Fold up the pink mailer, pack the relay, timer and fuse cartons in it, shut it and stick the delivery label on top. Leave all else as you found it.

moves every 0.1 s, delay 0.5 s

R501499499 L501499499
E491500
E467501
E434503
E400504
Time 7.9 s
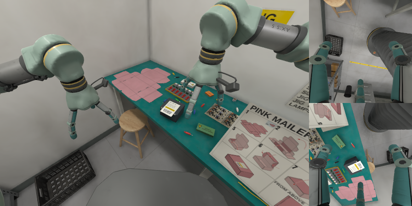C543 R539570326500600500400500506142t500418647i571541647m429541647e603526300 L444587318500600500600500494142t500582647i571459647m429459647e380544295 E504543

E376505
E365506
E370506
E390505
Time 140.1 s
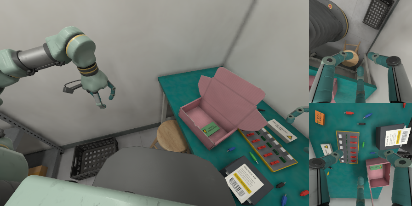C550 R625585288498600500401498512095t500444647i548528647m452528647e647545223 L445596333500600500406500534041t500529646i525486646m476486646e382548304 E509549

R548541544501482499500e493502547
R545542541501483498500e491506548
R539543536501485498500
R527547524501490498500
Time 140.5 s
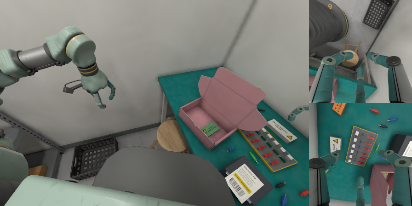C550 R643596301498600499401498489095t500444647i548528647m452528647e646546231 L445596333500600500406500534041t500529646i525486646m476486646e382548304 E509549

R515548513501494498500
R506536504
hold
hold
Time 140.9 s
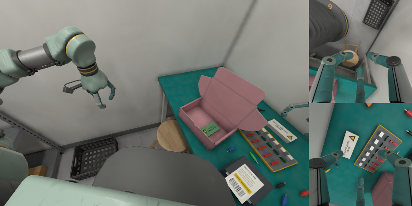C550 R659610315498600499405498469095t500444647i548528647m452528647e644547247 L445596333500600500406500534041t500529646i525486646m476486646e382548303 E509549

hold
hold
hold
hold
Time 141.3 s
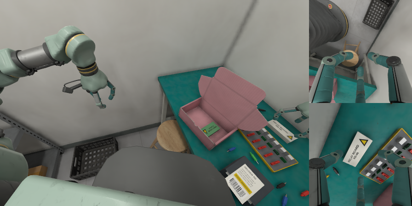C550 R662623319499600500407499464095t500444647i548528647m452528647e642552252 L445596333500600500406500534041t500529646i525486646m476486646e382548303 E509549

R499498500
hold
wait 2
R501511499
R503523499
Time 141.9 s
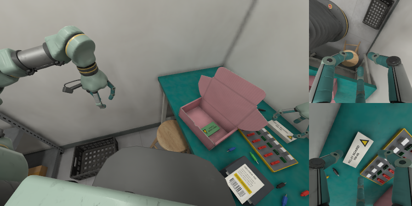C550 R663623319500600500407500464095t500444647i548528647m452528647e642553252 L445596333500600500406500534041t500529646i525486646m476486646e382548303 E509549

R503531499500499500500
R502530500
R500528499
R499525499
R499517498
hold
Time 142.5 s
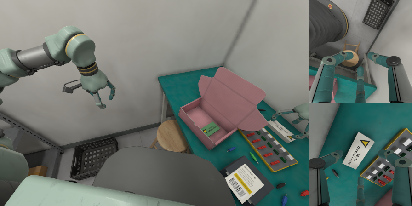C550 R663628319500600500407500464095t500444647i548528647m452528647e642555254 L445596333500600500406500534041t500529646i525486646m476486646e382548303 E509549

R499501499
hold
hold
Rt500504500i496498500m504497500
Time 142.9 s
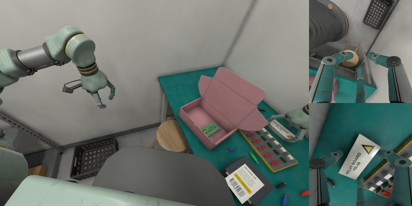C550 R664638319500600500407500463095t500444647i548528647m452528647e640559255 L445596333500600500406500534041t500529646i525486646m476486646e382548303 E509549

hold
Rt500504500i495498500m505497500
Rt500503499i495498500m505497500
Rt500504499i495498500
Rt500504500i495497500m505497500
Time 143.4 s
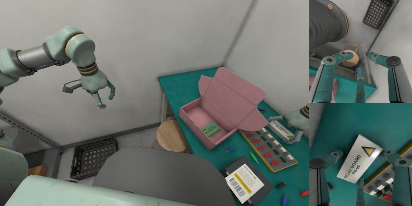C550 R664639319500600500407500463095t500444647i548528647m452528646e641560256 L445596333500600500406500534041t500529646i525486646m476486646e382548303 E509549

Rt500505500
Rt500505500i495497500m505497500
Rt500505500
Rt500499500i495497500m504497500
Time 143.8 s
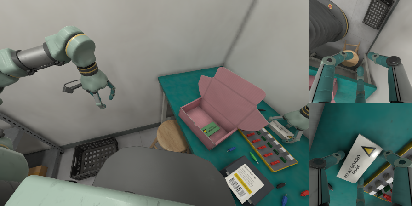C550 R664639319500600500407500463087t500450646i546526646m455526646e641560256 L445596333500600500406500534041t500529646i525486646m476486646e382548303 E509549

Rm504497500
Rm500500501
Ri496497500
Ri496497500
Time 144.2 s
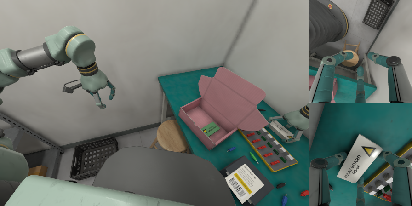C550 R664639319500600500407500463080t500455646i543525646m457524646e641560256 L445596333500600500406500534041t500529646i525486646m476486646e382548303 E509549

Ri499500500m501500500
Rt500507499i492495499m509495499
Rt500514498i484491497m517490497
Rt500518496i478487494m523487494
Ri483488495m517488495
Rt500522495i487486496m513486496
Ri494485497m505486498
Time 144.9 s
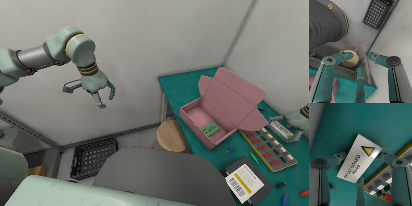C550 R664639319500600500407500463077t500455646i540523646m459524647e641560256 L445596333500600500406500534041t500529646i525486646m476486646e382548303 E509549

Rt500521496i496485498m504485498
Ri496484497m503484497
Ri497483497
hold
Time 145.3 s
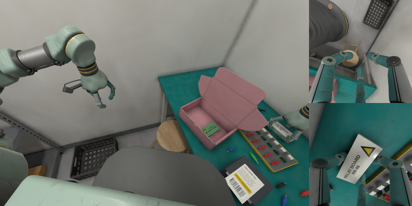C550 R664640319500600500407500463057t500456646i525521644m474521644e641560255 L445596333500600500406500534041t500529646i525486646m476486646e382548303 E509549

R500494499i498483497m502484498
R500484499
R500470499i499483497m500484498
R499455499
R498444498t500523494i501484497m499485497e503477494
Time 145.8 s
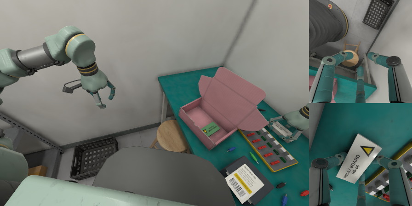C550 R664639319500600500407500463057t500455647i526520645m473520645e641560255 L445596333500600500406500534041t500529646i525486646m476486646e382548303 E509549

R495440496500501500500e503475493 Le501500501
R489442490500504500500
R480447481500507500500
R471452471500511500500
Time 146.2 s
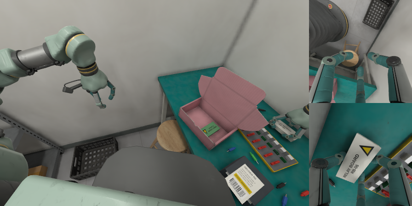C550 R664632319500600500407500464057t500454647i526518645m473518645e641557253 L445596333500600500406500534041t500529646i525486646m476486646e382548303 E509549

R463456463500514501500
R457459458499516501500
R455460456499517501500
R454461456499517500500
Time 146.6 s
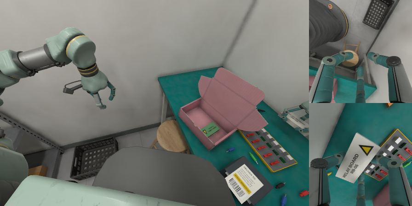C550 R661613316500600500406500467057t500453647i526517645m473517645e643549247 L445597333500600500406500534041t500529646i525486646m476486646e382549303 E509549

R454461456499517501500
R452464459499517501500
R450468464499518501500
R446474472499519501500
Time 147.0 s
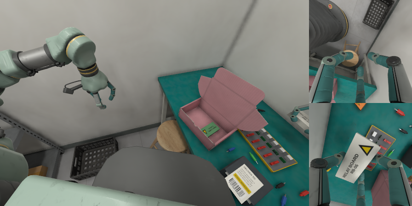C550 R648599304500600501401500484057t500453647i526517644m473517645e646546233 L445596333500600500406500534041t500529646i525486646m476486646e382549303 E509549

R442481481499520501500
R437489491499520501500
R432497499499521501500
R429502506499522501500t500525494i500486498m498486498e494474543
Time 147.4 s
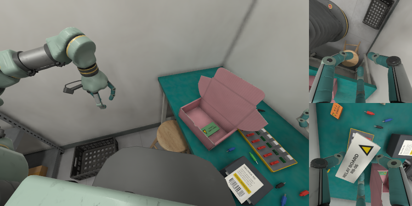C550 R632587290500600501400500504057t500453647i526517644m473517645e647546223 L445597333500600500406500534041t500529646i525486646m476486646e382549304 E509549

R428506510499523501500e490470552
R432508515500522501500
R437510521500521501500
R445514529500519501500
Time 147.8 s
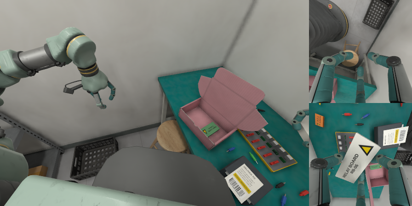C550 R612583286500600501404500528057t500453647i526517644m473517645e646543227 L445597333500600500406500534041t500529646i525486646m476486646e382549304 E509549

R454517538500518501500
R462520546500516501500
R468523552500515501500
R471524555500514501500
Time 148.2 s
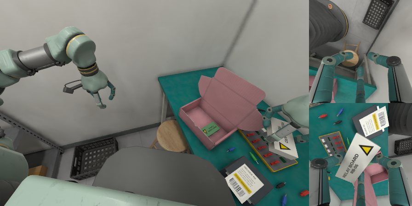C550 R589585290501600500414500552057t500453647i526517645m473517645e642533245 L445596333500600500406500534041t500529646i525486646m476486646e383548304 E509549

R472525557501514501500
R473525557501513501500
R473525557501513501500
R474525557501513500500
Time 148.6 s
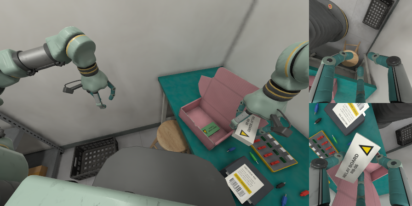C550 R575591305501600499426501568057t500453647i526517645m473517645e633529266 L445596333500600500406500534041t500529646i525486646m476486646e383548303 E509549

R474525557501514500500
R478521547501512500500
R486513529
hold
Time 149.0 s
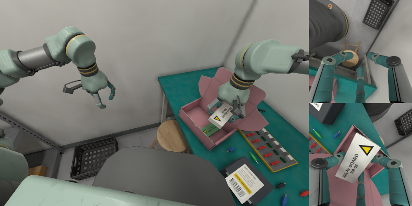C550 R566600324500600499438501579057t500453647i526517645m473517645e622532283 L445596333500600500406500534041t500529646i525486646m476486646e383548303 E509549

hold
hold
hold
hold
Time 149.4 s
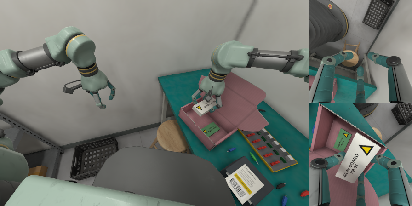C550 R559607340500600499450501586057t500453647i526517645m473517645e611536294 L445596333500600500406500534041t500529646i525486646m476486646e383548303 E509549

hold
R501499499
R502499499
hold
